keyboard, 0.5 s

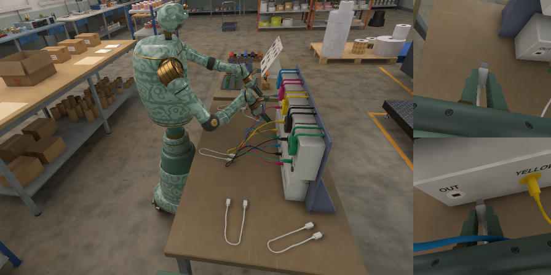R 330 750 1191, 65 75 -11, -16 -1 -99, 15. L 319 682 1403, 63 75 -19, -30 1 -95, 15. Base. Camera 1674, -3 58 81, 100 5 0

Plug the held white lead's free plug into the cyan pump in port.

R> d16 w35 k1 l1 x15 L> x15
